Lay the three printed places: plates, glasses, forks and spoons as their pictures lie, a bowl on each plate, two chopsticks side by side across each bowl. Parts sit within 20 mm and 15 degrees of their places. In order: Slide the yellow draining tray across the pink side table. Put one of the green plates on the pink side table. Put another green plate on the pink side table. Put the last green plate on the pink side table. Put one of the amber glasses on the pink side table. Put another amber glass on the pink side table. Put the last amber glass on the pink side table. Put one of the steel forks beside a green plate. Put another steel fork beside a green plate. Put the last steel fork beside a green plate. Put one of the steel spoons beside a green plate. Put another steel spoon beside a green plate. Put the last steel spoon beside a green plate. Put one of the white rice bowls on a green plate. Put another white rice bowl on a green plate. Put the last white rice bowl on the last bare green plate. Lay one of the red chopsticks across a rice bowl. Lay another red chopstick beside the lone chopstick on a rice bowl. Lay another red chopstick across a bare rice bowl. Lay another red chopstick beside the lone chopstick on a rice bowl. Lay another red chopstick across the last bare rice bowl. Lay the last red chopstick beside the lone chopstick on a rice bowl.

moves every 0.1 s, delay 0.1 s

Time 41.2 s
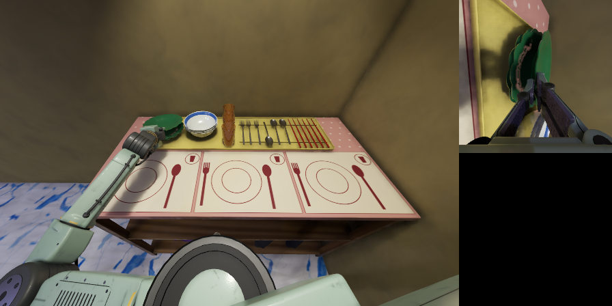C547 R419615394485546588492411545004e409599253 E486547

R501479500
R509463497501503501500
R519453494502506501500
R533452489502510500500
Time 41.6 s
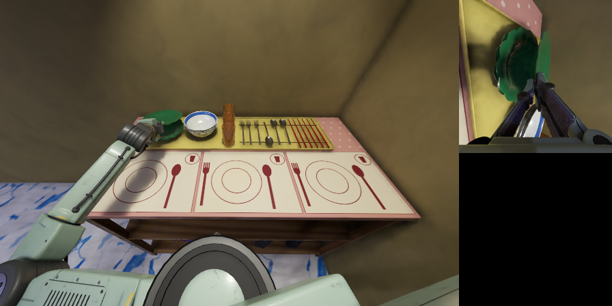C547 R422604393488546588494411546004e408593253 E486547

R544459486501513500500e497471491
R554467483501516500500
R559474482501518500500
R561481481501519500500
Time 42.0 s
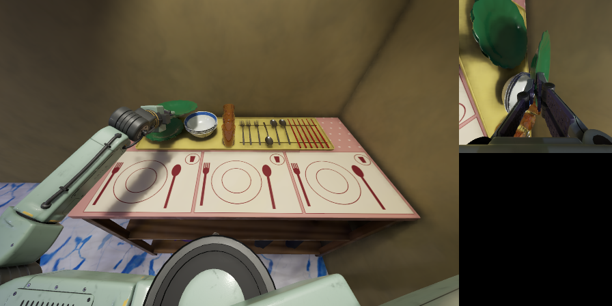C547 R442588386506546588503411546004e406581251 E486547

R561485480501519500500
R563488480501519499500
R561492480501518499500
R562494480502519499500
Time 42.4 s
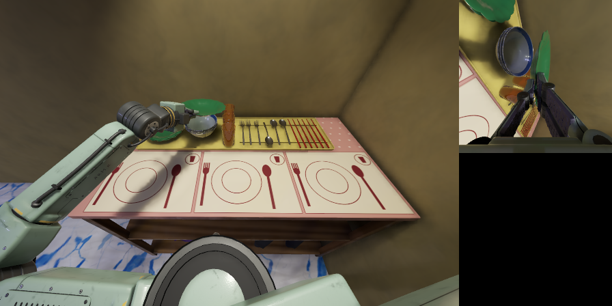C547 R469582378531547583516412544004e406578251 E486547

R562495480502519499500e500498515
R562497480501519499500e501497519
R564498479501519499500e502502526
R563499479501519499500e504505531
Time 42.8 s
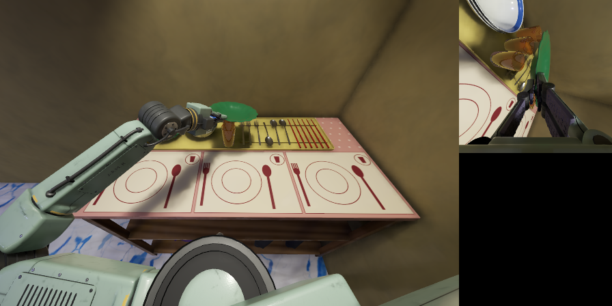C547 R496581369553546571528411537004e406577258 E486547

R564501479501520499500e506505535
R561502479501519499500e508504537
R561503479501519499500e511504540
R562505478501519499500e515504544
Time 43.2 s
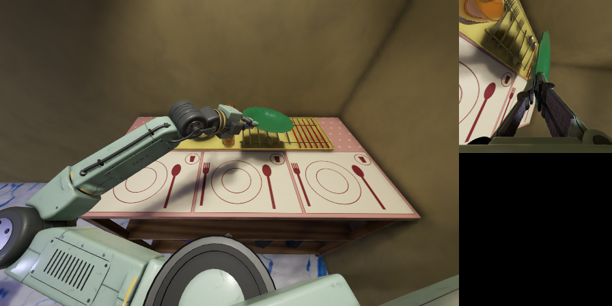C547 R523581359571546553537411528004e409577272 E486547

R560508479500518499500e517506544
R561511479500519499500e523508548
R560513480500519499500e525509547
R557518480501517499500e530514545
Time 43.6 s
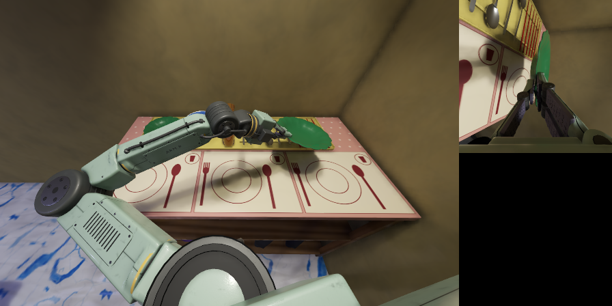C547 R550585350583547531544411516004e418578292 E486547

R557524480501517499500e532517543
R552532482500516499500e534521538
R547539484500515499500e534525532
R536547487500511499500e528530521
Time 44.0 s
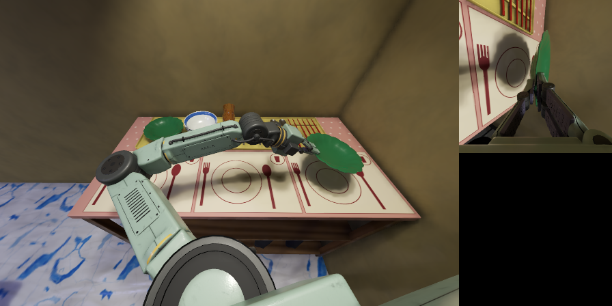C547 R573597341588547509546411505004e432584312 E486547

R527552491500508499500e519534511
R514545495500504499500e510529502
R504533498e503520497
R500523500e500514496
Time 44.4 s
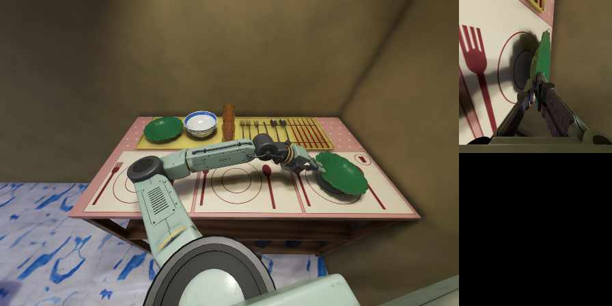C547 R584617338589546499546411500004e441597318 E486547

R499516501500500499500e500511496
R499508500e499506497
Re500502499
hold
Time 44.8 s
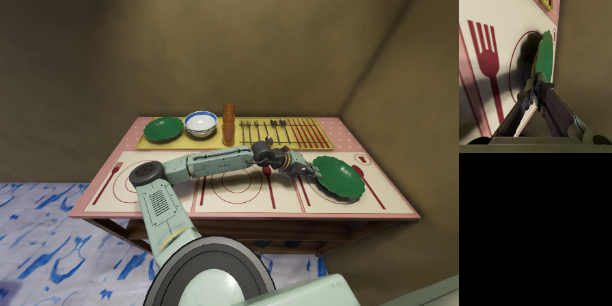C547 R583622338589545500545411500004e441601316 E486547

hold
R501504500500500500510
R500507500500500500506
R496506501
R492501501
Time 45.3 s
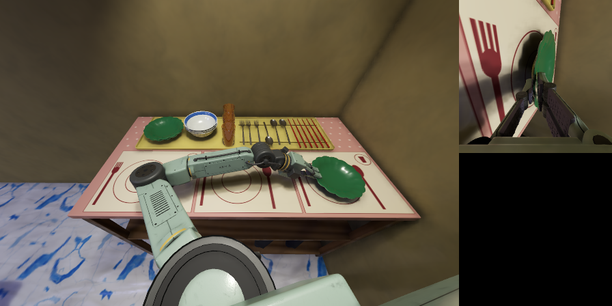C547 R583624338589545500545411500011e441602316 E486547

R483493500
R476485500e481493485
R479476500e486487490
R486472500499500501500e490486495
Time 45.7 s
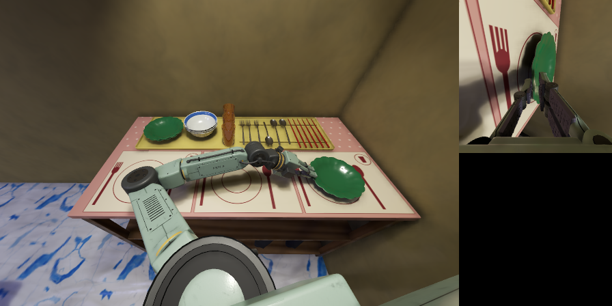C547 R577621338589545500545411500012e436602311 E486547

R480477504499497502500e486485490
R468486509500493502500e478486479
R454492514500488503500e469487466
R443495517499485504500e466488456
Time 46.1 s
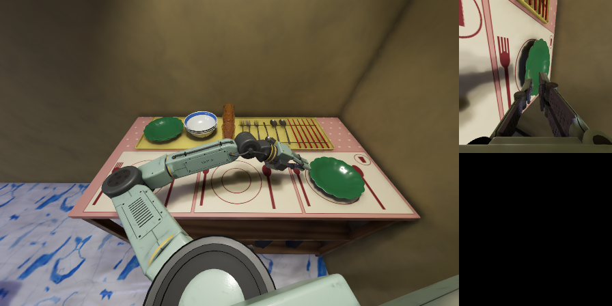C547 R567612340588547504547412502012e429595306 E486547

R438496517499485505500e468487452
R437497517499485505500e473488451
R439499517498484505500e478489453
R439500518498484505500e482490455
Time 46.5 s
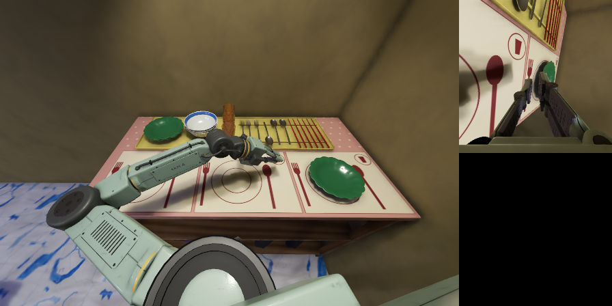C547 R538610348580554526551416517012e413589280 E486547

R438500518498485505500e486489458
R439500518498485504500e489489460
R438500517498484504500e493489464
R438500517497484505500e494489468
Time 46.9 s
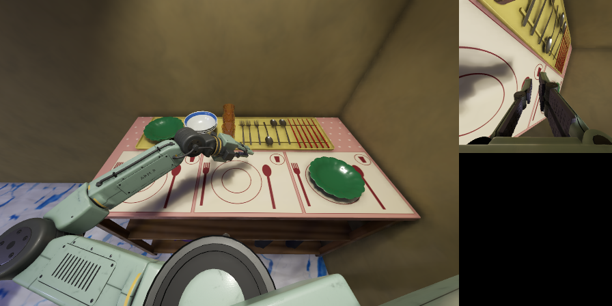C547 R511610356569559541551420531012e407585263 E486547

R437500518497484505500e496488472
R437500518497484504500e498488477
R438501517496484504500e498488480
R438501517496485504500e499488486
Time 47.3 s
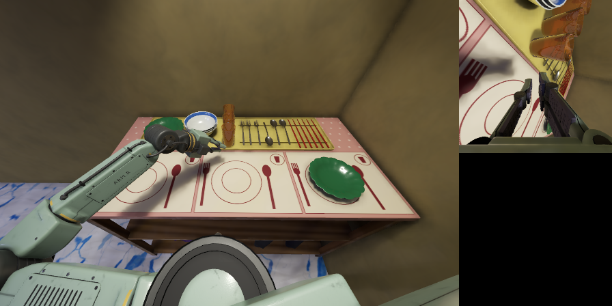C547 R486610363555565552547424544012e406581254 E486547

R437500518496484503500e499486487
R439502516496484503500e500487492
R437502517496484503500e500487495
R439503517496484503500e500488499
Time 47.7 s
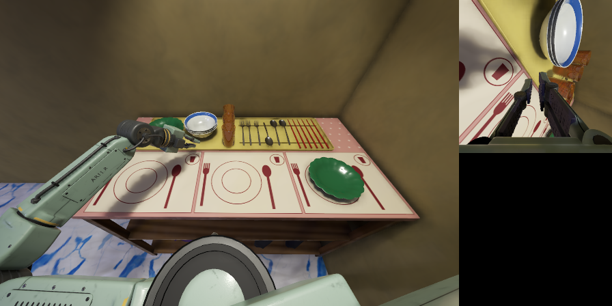C547 R459611370539570559538429559012e406577249 E486547

R437502517496484503500e501486505
R439503516496484503500e501489508
R439505516495484502500e501491511
R442506515496485502500e501491513
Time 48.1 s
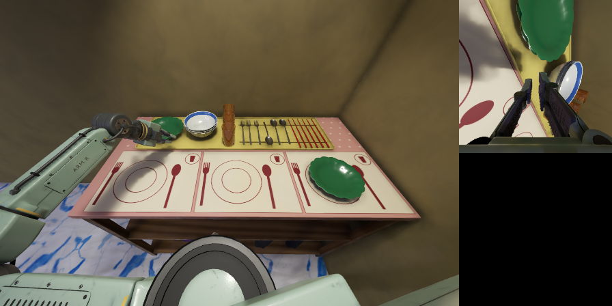C547 R432611377522575562525434571012e406571250 E486547

R455508511497488501500e501494512
R471508508498492501500
R487506504
R497502502
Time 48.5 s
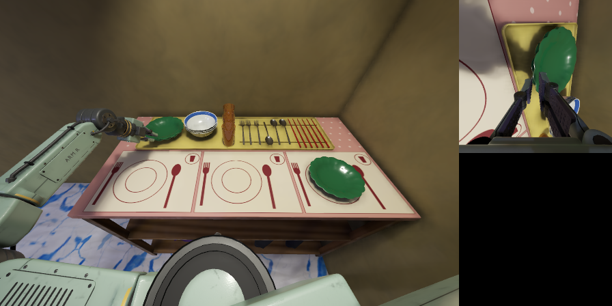C547 R412614382511579561513438578012e407569255 E486547

hold
hold
hold
hold
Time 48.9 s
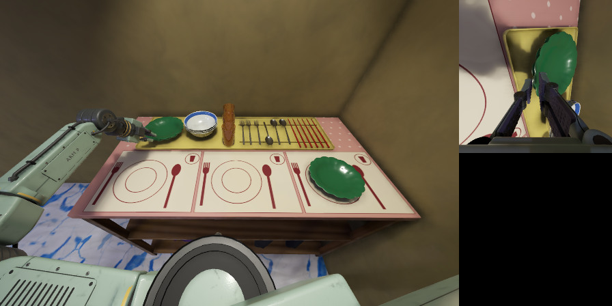C547 R411614383510579561512438578012e407570255 E486547

R501505504
R502510507
R502512509
R501510508
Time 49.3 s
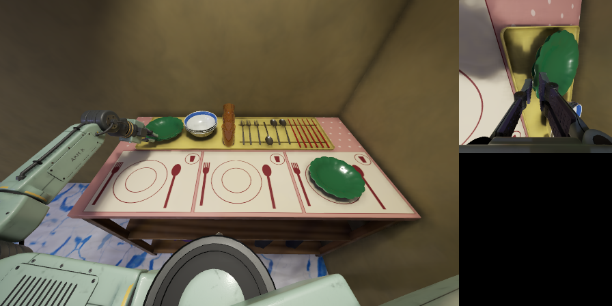C547 R412617385510579561512438578012e407571257 E486547

R501508506
R501506504
R501504503
R500503502
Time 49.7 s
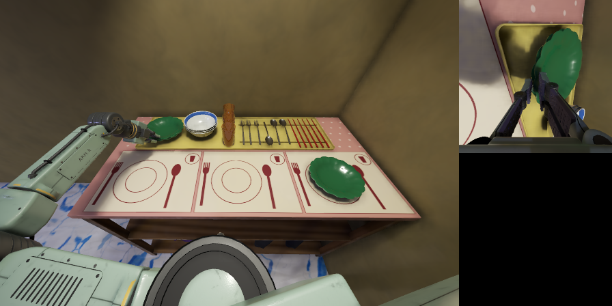C547 R412620387510579561512439578012e407573259 E486547

R500502502
hold
hold
R500501501500500500488
hold
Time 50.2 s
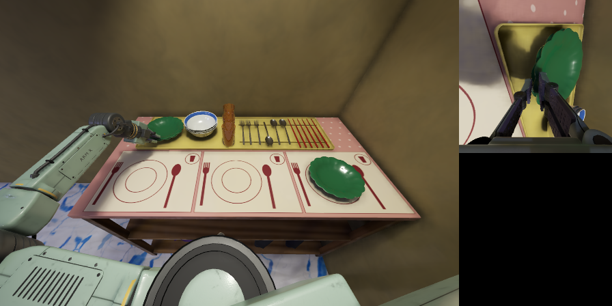C547 R412621387510579561512439578012e407573260 E486547

R500502501
R501501501
hold
hold
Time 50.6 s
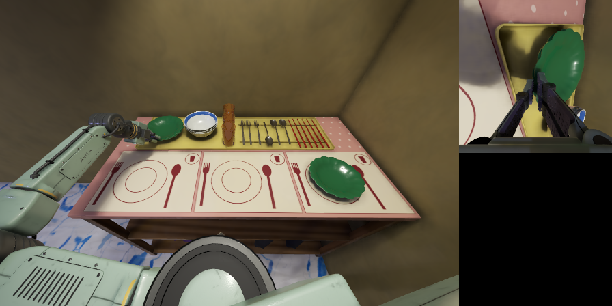C547 R412621387510579561512439578006e407573260 E486547

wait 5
R501501501
hold
hold
R501498500503500500500
R501494500506500499500
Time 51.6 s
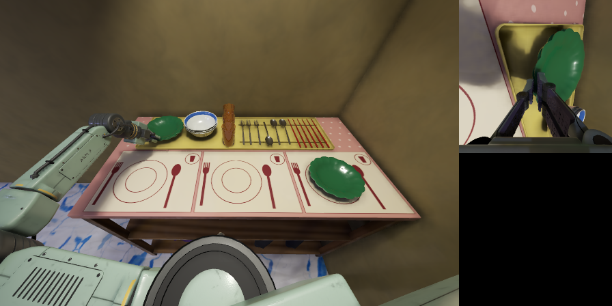C547 R412621387509578561512438578005e407573260 E486547

R500493499508500499500e497508486
R500491500511500498500e498511484
R500491501514500498500e499516482
R500491503517501497500e500526480
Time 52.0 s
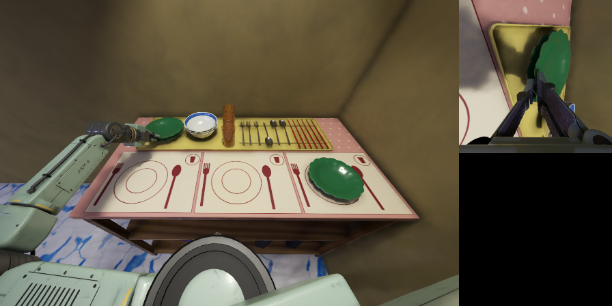C547 R412618387511569572510427568004e406577254 E486547

R500490504519501497500
R501492504519500497500
R501497503513499498500
hold
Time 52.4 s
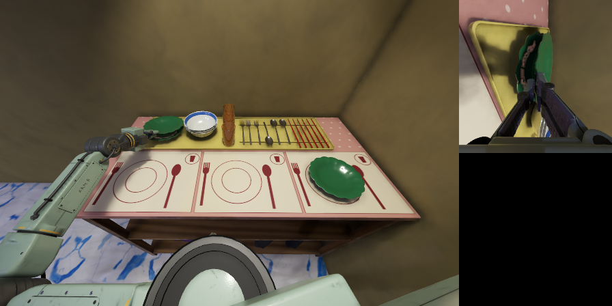C547 R412615389514547587507412547003e407590246 E486547

hold
hold
hold
hold
R500500500500500500510
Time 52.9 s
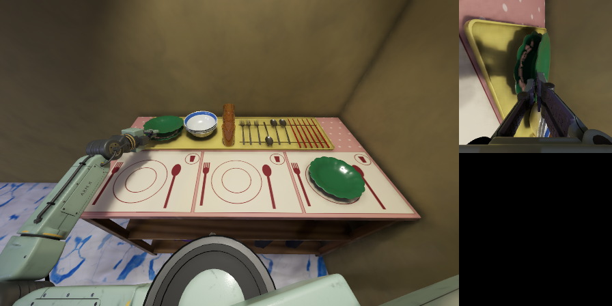C547 R413614389513546588507411545003e407592245 E486547

R500500500500500500506
hold
hold
R500500502
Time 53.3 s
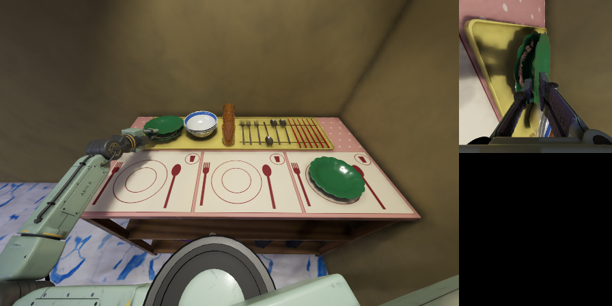C547 R413614389513546588507411545012e407592245 E486547

R501499505
R502500508
R502502509
R501504507
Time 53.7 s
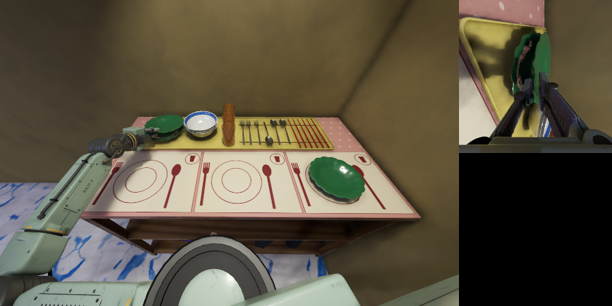C547 R413615392513546588507411545012e407592247 E486547

R501504505
R501502504
hold
hold
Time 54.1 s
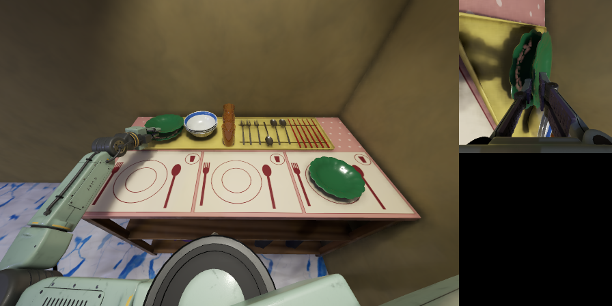C547 R413616394513546588507411545012e407593249 E486547

hold
R500500500500501500488
hold
hold
hold
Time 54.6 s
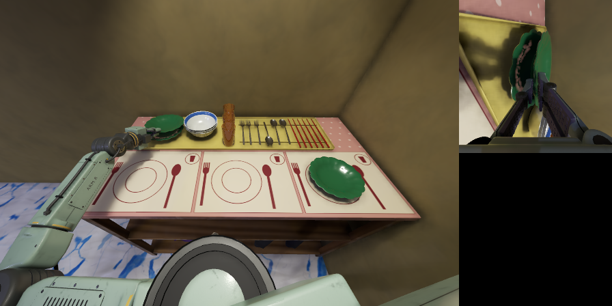C547 R413616394514546588507411545005e407593250 E486547

hold
hold
hold
hold
R500499500500500500510
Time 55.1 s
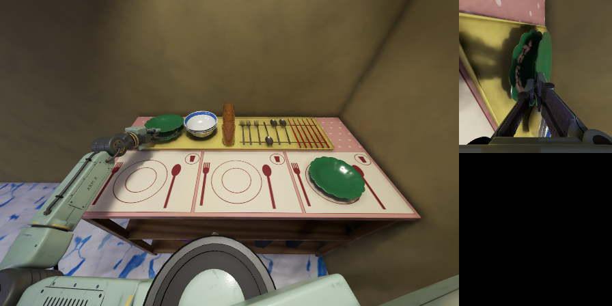C547 R413616394514546588507411545003e407593250 E486547

R500499500500500500506
hold
hold
R500501501
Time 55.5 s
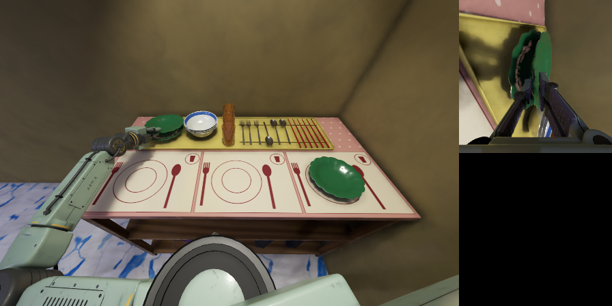C547 R413616394514546588507411545012e407593250 E486547

R500501502
R501502504
R501503504
R501503503
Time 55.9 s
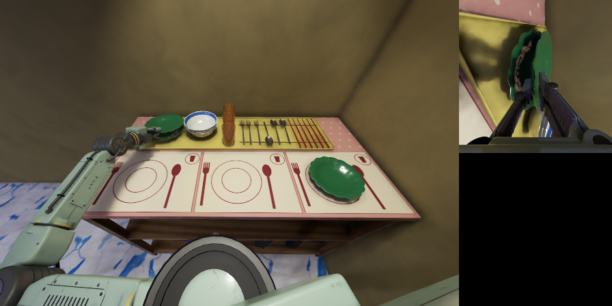C547 R413616395514546588507411545012e407593250 E486547

R500501502
hold
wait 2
R500500500500500500488
hold
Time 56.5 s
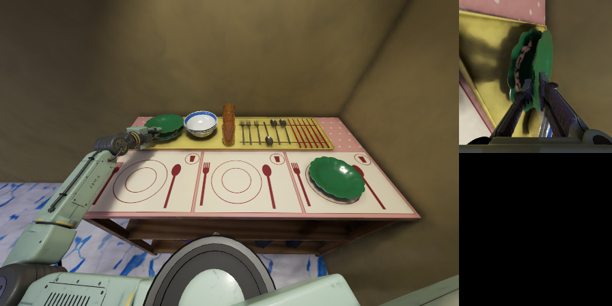C547 R414617395514546588507411545012e407594251 E486547

hold
hold
hold
hold
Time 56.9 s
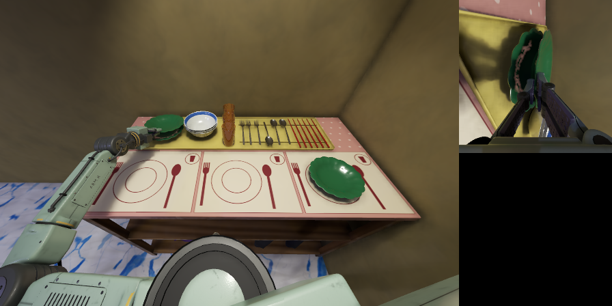C547 R414617395514546588507411545004e407594251 E486547

hold
hold
R500490500e499493499
R500479500e498486500
R500462500e497477501
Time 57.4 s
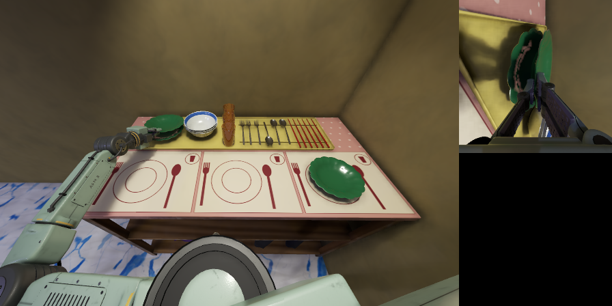C547 R414616395514546588507411546004e407593251 E486547

R503449498502501500500e497475499
R514447489502506500500
R527453478502513500500
R539465469502519500500e501508486
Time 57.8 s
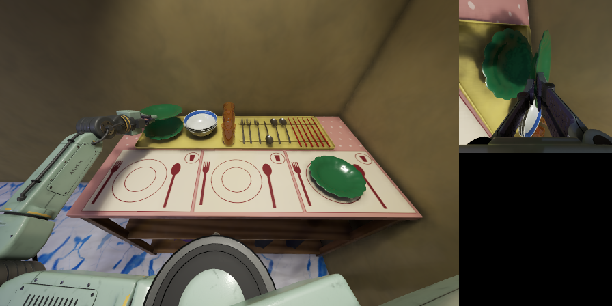C547 R418593392519547586510411545004e406581250 E486547

R546478462501523499500e502516485
R551488459501525499500e502519487
R551495458501525499500e502521489
R551497459501525499500e503522495
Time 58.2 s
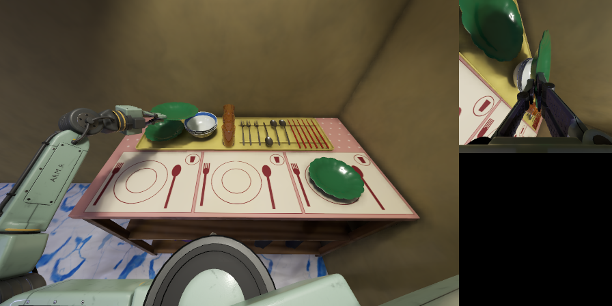C547 R438586376547546575525411539004e407589244 E486547

R551498458501525499500e504522498
R552502457501525499500e504520499
R551507458501525499500e504520502
R549513459501525499500e504520502
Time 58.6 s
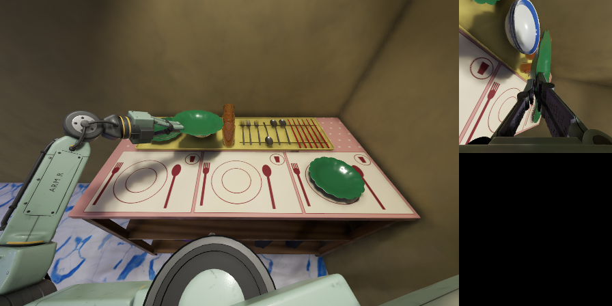C547 R457586360569546556536411529004e408595243 E486547

R549520459501525499500e505522503
R543530463500522499500
R539540468500519499500
R529549476500514499500e513535498
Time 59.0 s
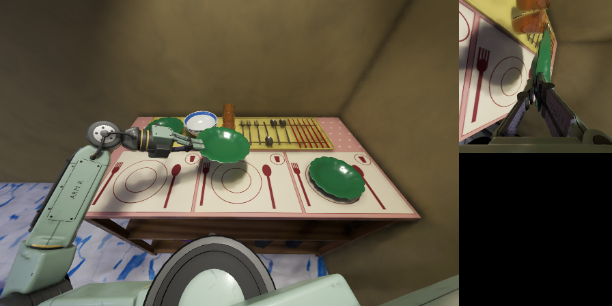C547 R479596341585546526544411513004e411608244 E486547

R519552484500510499500e513531492
R510545491e512525492
R504534496500502499500e509518493
R501522499
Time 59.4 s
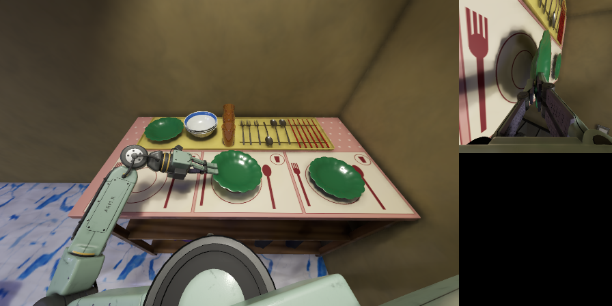C547 R486615335588546516545411508004e415617242 E486547

R500514500
R500508500
hold
hold
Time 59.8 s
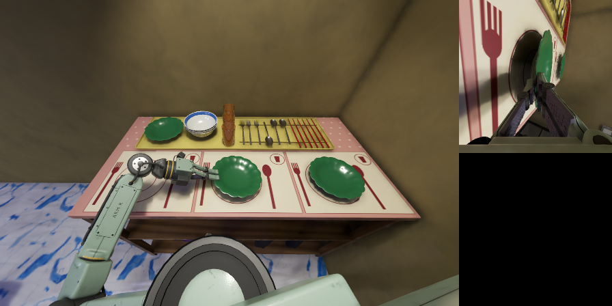C547 R486622335588545515544411507004e417621240 E486547

hold
R500504500500500500510
R499506500500500500506
R494504499
R488499498
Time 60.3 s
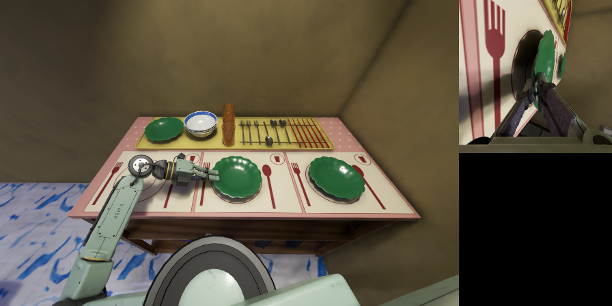C547 R486624335588545515544411507009e418622240 E486547

R480489496e495489495
R475480496
R479479499500498500500
R484483506499495500500
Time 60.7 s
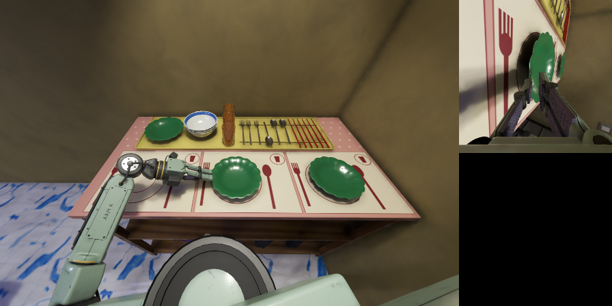C547 R478620333588545515545411507012e416619238 E486547

R474488518499486501500e496490494
R461493529500477501500e498491488
R451497535500472501500e500494486
R446499539500469501500e500494488
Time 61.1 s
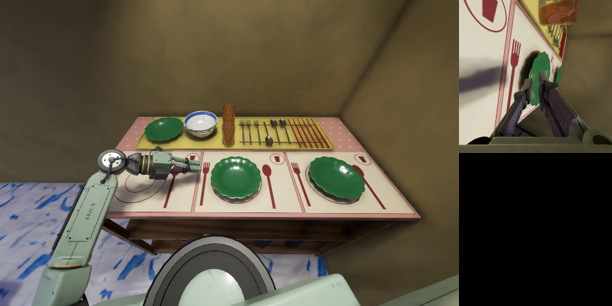C547 R467614340583546532543411517012e415614235 E486547

R443500541499467501500e498490490
R442500540499467501500e496487493
R442501540499467502500e495485497
R443503540499467502500e494484501
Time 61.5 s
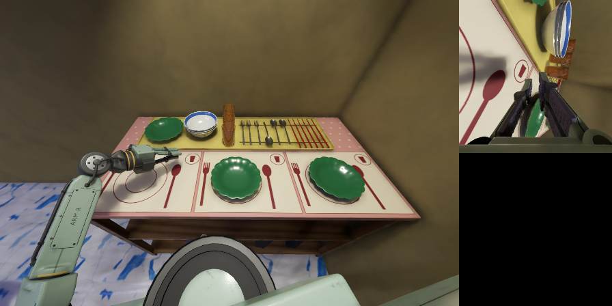C547 R443614357560548564532412536012e414610232 E486547

R444505539499468501500e492480505
R446508537500469501500e491477509
R460511527500476501500
R475512516500485501500
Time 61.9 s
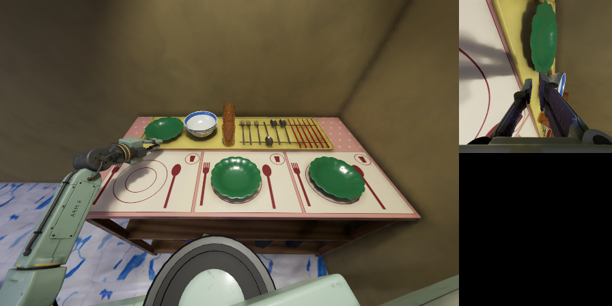C547 R416616376520550584511413549012e410601236 E486547

R488509508500492500500
hold
hold
hold
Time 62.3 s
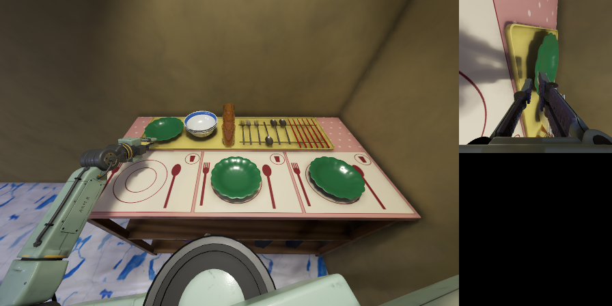C547 R412619379512550586506413550012e410601237 E486547

R501505508
R501509515
R502511517
R502510516
